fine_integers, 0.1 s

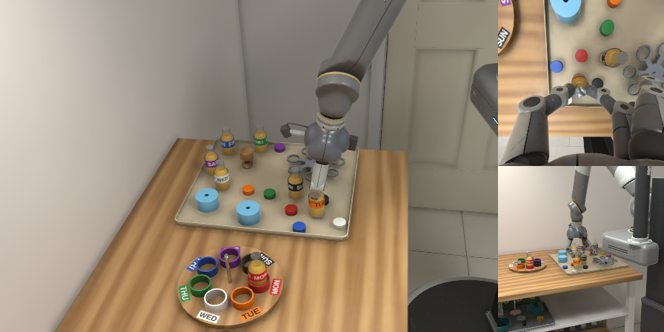R 530 38 95, 16 -8 -98, -24 -97 4, 16, tips 0 -22 175, 30 107 171, 0 17 177, -30 106 172. Camera 649 1055 864, 3 -82 -57, -100 2 -8
53031,3762,9485,30451,-3710,2541,1618,0,-2232,17506,3034,10741,17064,0,1716,17735,-3034,10616,17152

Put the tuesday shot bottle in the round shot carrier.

53032,3787,12566,30453,-3706,2538,142,0,-1048,17068,3034,10684,17066,0,-226,16909,-3034,10824,17009
